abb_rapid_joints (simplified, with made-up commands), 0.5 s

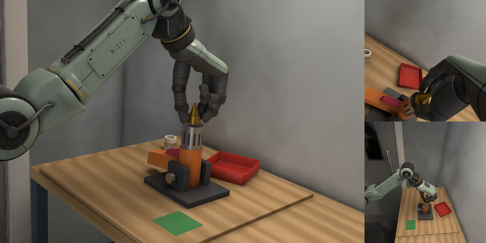R joints 3 28 101 -3 -93 4, 716 -21 183, 0 1 -100, 99 -14 0, 26, tips 20 33 149, 30 79 150, 8 79 150, -14 48 79. Torso joints 729. Camera 24 -684 450, 68 68 -29, 72 -69 8
MoveAbsJ [2.8,28.4,101.5,-2.8,-93.1,4.2], v10, fine, tool0;
g_MoveTo 26.4;
Set_thumb [20.1,33.0,149.2];
Set_index [30.4,78.5,149.7];
Set_middle [8.4,78.5,149.9];
Set_ring [-13.6,48.4,79.5];
Set_torso [728.6];

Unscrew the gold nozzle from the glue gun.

MoveAbsJ [-7.3,33.6,91.8,-33.6,-104.1,48.7], v300, fine, tool0;
g_MoveTo 21.5;
Set_thumb [19.0,34.9,148.2];
Set_index [30.4,74.5,149.7];
Set_middle [8.4,73.5,149.8];
Set_ring [-13.6,48.5,79.7];
